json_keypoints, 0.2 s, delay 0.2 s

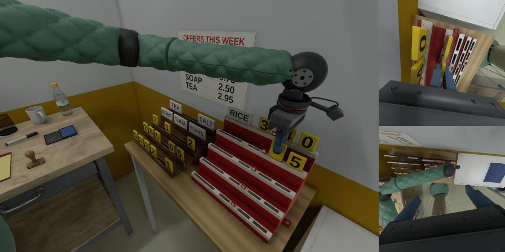R 654 -230 678, 0 0 -100, 0 -100 0, 110. L 654 -274 161, 0 0 -100, -95 30 0, 7. Camera 199 -256 474, 72 45 -53, 51 -86 -3
{"right": {"points": [654.0, -230.3, 797.8, 653.7, -165.3, 677.8, 653.7, -295.3, 677.8]}, "left": {"points": [654.4, -274.0, 281.0, 641.4, -269.6, 161.0, 667.1, -277.8, 160.9]}}

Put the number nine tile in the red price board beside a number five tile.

{"right": {"points": [654.0, -230.5, 797.8, 653.7, -165.5, 677.8, 653.7, -295.5, 677.8]}, "left": {"points": [653.9, -273.9, 267.2, 644.3, -270.9, 147.2, 663.4, -276.9, 147.2]}}
